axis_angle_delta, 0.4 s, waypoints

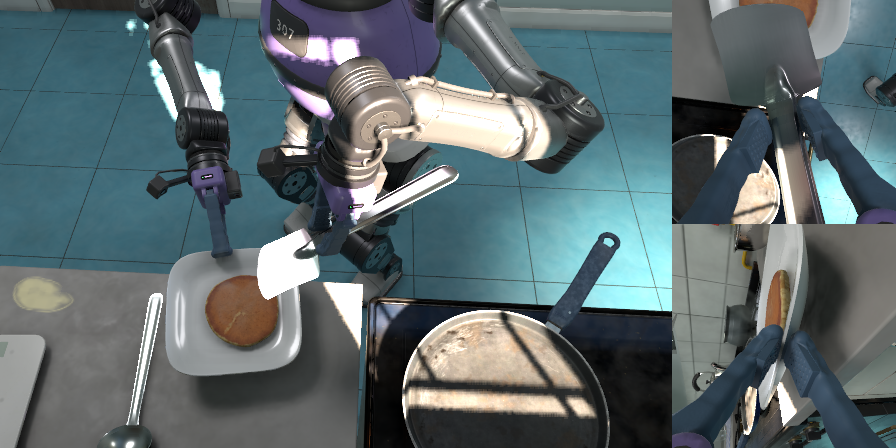R 554 321 69, 46 85 -26, -14 -22 -97, 3. L 476 473 212, 22 -8 -97, -41 -91 -2, 22. Camera 733 786 829, -37 -42 -83, -75 66 0

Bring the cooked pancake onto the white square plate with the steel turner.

right position: 0.6 0.0 -3.1; rotation: -0.85 0.23 -0.48 4.0; gripper: 0.0
left position: 8.4 -3.5 -1.9; rotation: 0.03 -0.52 0.86 16.6; gripper: 0.0
